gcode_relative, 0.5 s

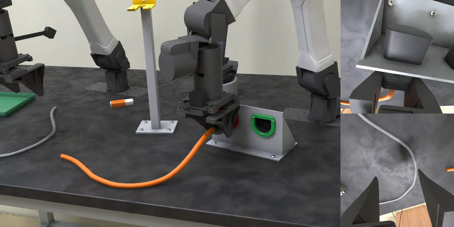R 399 -295 115, -4 2 -100, 1 100 2, 75. L 305 154 46, 2 0 -100, 7 100 0, 37. Camera 1215 615 503, -78 -50 -37, -51 86 -7

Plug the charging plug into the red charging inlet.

T2 G91 G1 X-4.8 Y0.2 Z-0.7 A0.2 B0.8 C-0.5 S27.3
